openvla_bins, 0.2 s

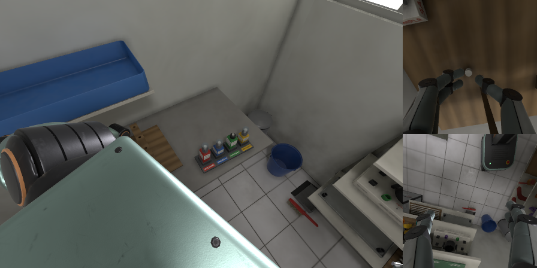R 517 358 368, 0 57 82, -77 -53 37, 126, tips 0 -75 146, 12 74 147, -12 74 147. L -349 131 911, 0 57 82, -29 -79 55, 20, tips 0 18 145, 12 -18 146, -12 -20 146. Base. Head 40 55. Camera 875, 0 -57 -82

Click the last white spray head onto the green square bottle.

128 128 128 128 128 128 255 128 128 128 128 128 128 128 128 128 129 132 135 128 128 128 39 128 128 128 128 128 128 128 127 128 128 128 128 128 128
